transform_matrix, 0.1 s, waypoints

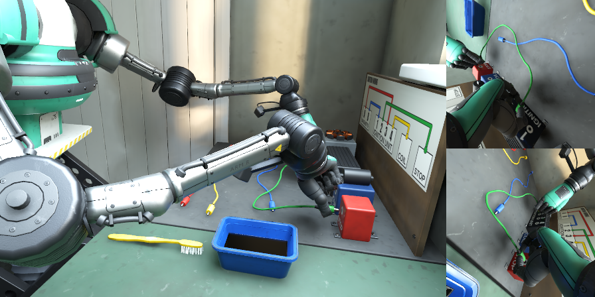R 598 -152 40, 49 -13 -86, 22 98 -2, 3, tips 18 34 106, 18 57 108, 6 46 62, -10 43 56, -22 42 51. L 661 78 46, 62 16 -77, 31 85 43, 2, tips 17 -34 106, 18 -58 107, 7 -45 62, -10 -43 55, -23 -42 51. Base. Camera 362 -631 329, 7 95 -32, 100 -7 1
right matrix: -0.845 0.216 0.490 0.598 0.176 0.976 -0.127 -0.152 -0.506 -0.021 -0.862 0.040; gripper: 0.003; thumb: 0.018 0.034 0.106; index: 0.018 0.057 0.108; middle: 0.006 0.046 0.062; ring: -0.010 0.043 0.056; little: -0.022 0.042 0.051
left matrix: -0.719 0.308 0.623 0.661 0.503 0.849 0.161 0.078 -0.479 0.430 -0.765 0.046; gripper: 0.002; thumb: 0.017 -0.034 0.106; index: 0.018 -0.058 0.107; middle: 0.007 -0.045 0.062; ring: -0.010 -0.043 0.055; little: -0.023 -0.042 0.051
base: 0.000 0.000 0.000

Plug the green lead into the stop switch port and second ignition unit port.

right matrix: -0.845 0.213 0.491 0.609 0.174 0.977 -0.125 -0.155 -0.506 -0.020 -0.862 0.039; gripper: 0.001; thumb: 0.019 0.042 0.102; index: 0.019 0.050 0.104; ring: -0.010 0.043 0.055; little: -0.021 0.041 0.052
left matrix: -0.731 0.308 0.609 0.675 0.497 0.852 0.166 0.082 -0.468 0.424 -0.776 0.038; gripper: 0.000; thumb: 0.018 -0.039 0.103; index: 0.020 -0.049 0.102; ring: -0.010 -0.044 0.056; little: -0.022 -0.042 0.051
base: 0.001 0.000 0.001
